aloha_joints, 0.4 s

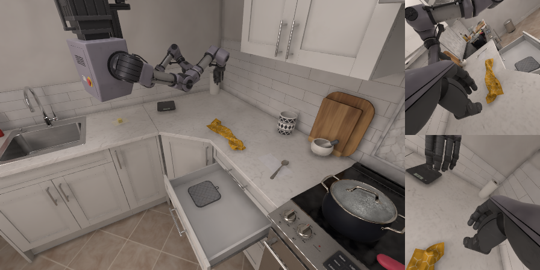R joints 61 -7 59 24 -94 -42, 703 -122 628, 0 0 -100, 58 81 0, 25, tips 15 27 124, 22 67 125, 5 67 125, -13 67 121, -32 68 110. L joints 51 -5 79 47 -111 -64, 619 83 627, 11 -18 -98, 1 98 -18, 27, tips 15 -26 125, 22 -67 125, 5 -68 125, -13 -68 122, -33 -69 109. Torso joints 742. Base. Camera -322 -1050 1052, 58 62 -53, 72 -69 -3
[0.882, -0.094, 1.376, 0.820, -1.929, -1.110, 0.28, 0.015, -0.026, 0.125, 0.022, -0.067, 0.125, 0.005, -0.068, 0.125, -0.013, -0.068, 0.122, -0.033, -0.069, 0.109, 1.065, -0.118, 1.023, 0.415, -1.634, -0.735, 0.26, 0.015, 0.027, 0.124, 0.022, 0.067, 0.125, 0.005, 0.067, 0.125, -0.013, 0.067, 0.121, -0.032, 0.068, 0.110, 0.742, 0.000, 0.000, 0.000]

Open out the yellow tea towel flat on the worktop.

[0.886, -0.094, 1.378, 0.821, -1.933, -1.105, 0.28, 0.015, -0.026, 0.125, 0.022, -0.067, 0.125, 0.005, -0.068, 0.125, -0.013, -0.068, 0.122, -0.033, -0.069, 0.109, 1.070, -0.118, 1.024, 0.416, -1.640, -0.732, 0.26, 0.015, 0.027, 0.124, 0.022, 0.067, 0.125, 0.005, 0.067, 0.125, -0.013, 0.068, 0.121, -0.033, 0.068, 0.109, 0.695, 0.000, 0.000, 0.000]
